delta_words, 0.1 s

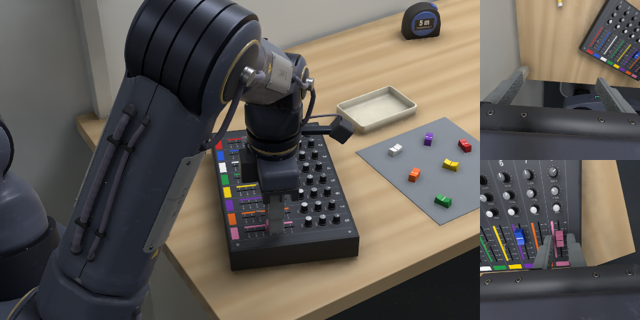R 20 737 824, -1 100 1, 13 1 -99, 20. L -110 512 1120, 0 100 0, 49 0 -87, 110. Camera 802, -2 61 79, 100 4 0

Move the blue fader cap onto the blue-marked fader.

R left 1 up 16 away 10 L right 0 tipaway 0
